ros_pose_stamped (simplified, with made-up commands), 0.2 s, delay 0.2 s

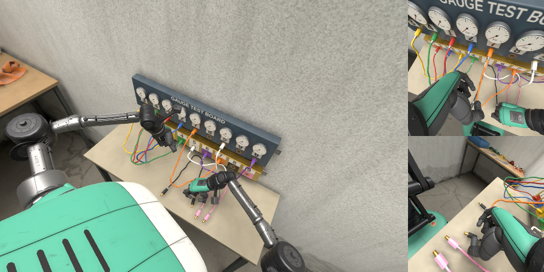R 379 50 58, -19 -4 -98, -23 97 0, 15, tips 17 26 106, 17 68 108, 6 43 74, -10 40 66, -21 39 60. L 447 199 260, -11 -60 -79, -65 -56 52, 15, tips 17 -26 106, 17 -68 107, 6 -43 74, -10 -40 66, -21 -39 59. Base. Camera 46 -104 967, 58 26 -77, 50 -86 8
right_pose: {position: {x: 0.3791, y: 0.0500, z: 0.0583}, orientation: {x: 0.114, y: -0.989, z: 0.011, w: 0.097}}
right_gripper: {position: 0.0147}
right_thumb: {thumb_x: 0.0169, thumb_y: 0.0261, thumb_z: 0.1062}
right_index: {index_x: 0.0170, index_y: 0.0684, index_z: 0.1078}
right_middle: {middle_x: 0.0064, middle_y: 0.0433, middle_z: 0.0741}
right_ring: {ring_x: -0.0098, ring_y: 0.0403, ring_z: 0.0660}
right_little: {little_x: -0.0215, little_y: 0.0390, little_z: 0.0596}
left_pose: {position: {x: 0.4465, y: 0.1992, z: 0.2599}, orientation: {x: 0.880, y: -0.346, z: 0.061, w: 0.319}}
left_gripper: {position: 0.0149}
left_thumb: {thumb_x: 0.0166, thumb_y: -0.0256, thumb_z: 0.1065}
left_index: {index_x: 0.0172, index_y: -0.0678, index_z: 0.1073}
left_middle: {middle_x: 0.0062, middle_y: -0.0432, middle_z: 0.0738}
left_ring: {ring_x: -0.0099, ring_y: -0.0401, ring_z: 0.0658}
left_little: {little_x: -0.0213, little_y: -0.0394, little_z: 0.0591}
base: {forward: 0.0000, left: 0.0000, turn_left: 0.000}

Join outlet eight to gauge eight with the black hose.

right_pose: {position: {x: 0.3839, y: 0.0500, z: 0.0499}, orientation: {x: 0.121, y: -0.988, z: 0.011, w: 0.091}}
right_gripper: {position: 0.0150}
right_thumb: {thumb_x: 0.0170, thumb_y: 0.0261, thumb_z: 0.1062}
right_index: {index_x: 0.0167, index_y: 0.0683, index_z: 0.1078}
right_middle: {middle_x: 0.0064, middle_y: 0.0433, middle_z: 0.0742}
right_ring: {ring_x: -0.0099, ring_y: 0.0403, ring_z: 0.0658}
right_little: {little_x: -0.0212, little_y: 0.0390, little_z: 0.0596}
left_pose: {position: {x: 0.4090, y: 0.1996, z: 0.2592}, orientation: {x: 0.756, y: -0.593, z: 0.023, w: 0.276}}
left_thumb: {thumb_x: 0.0176, thumb_y: -0.0256, thumb_z: 0.1065}
left_index: {index_x: 0.0171, index_y: -0.0676, index_z: 0.1073}
left_middle: {middle_x: 0.0061, middle_y: -0.0431, middle_z: 0.0733}
left_ring: {ring_x: -0.0099, ring_y: -0.0407, ring_z: 0.0658}
left_little: {little_x: -0.0210, little_y: -0.0394, little_z: 0.0591}
base: {forward: 0.0002, left: 0.0000, turn_left: 0.000}
